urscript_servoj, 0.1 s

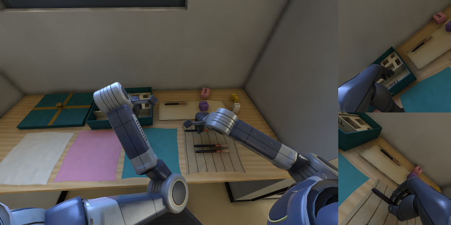R joints 57 59 -90 118 31 -82 54, 461 -167 898, 1 0 -100, 100 2 1, 8, tips 15 35 124, 20 57 125, 4 57 125, -12 55 121, -28 54 109. L joints -60 55 56 113 -44 -97 -24, 482 113 989, 0 0 -100, -100 0 0, 96, tips 15 12 123, 21 -106 124, 4 -106 125, -13 -107 122, -28 -104 102. Torso joints 557. Base. Camera 112 -6 1417, 67 -3 -74, -5 -100 0
servoj([0.9935, 1.0251, -1.5651, 2.0578, 0.5446, -1.4371, 0.9470]) # right
rq_move(235) # right
set_thumb([0.015, 0.035, 0.124]) # right
set_index([0.020, 0.057, 0.125]) # right
set_middle([0.004, 0.057, 0.125]) # right
set_ring([-0.012, 0.055, 0.121]) # right
set_little([-0.028, 0.054, 0.109]) # right
servoj([-1.0395, 0.9592, 0.9752, 1.9720, -0.7663, -1.7002, -0.4226]) # left
rq_move(0) # left
set_thumb([0.015, 0.012, 0.123]) # left
set_index([0.021, -0.106, 0.124]) # left
set_middle([0.004, -0.106, 0.125]) # left
set_ring([-0.013, -0.107, 0.122]) # left
set_little([-0.028, -0.104, 0.102]) # left
set_torso([0.557])
set_base([0.000, 0.000, 0.0000])

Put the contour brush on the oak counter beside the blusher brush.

servoj([1.1586, 1.0083, -1.6476, 2.1817, 0.5411, -1.4328, 0.9190]) # right
rq_move(255) # right
set_thumb([0.015, 0.043, 0.122]) # right
set_index([0.021, 0.053, 0.124]) # right
set_middle([0.004, 0.055, 0.124]) # right
set_ring([-0.012, 0.054, 0.121]) # right
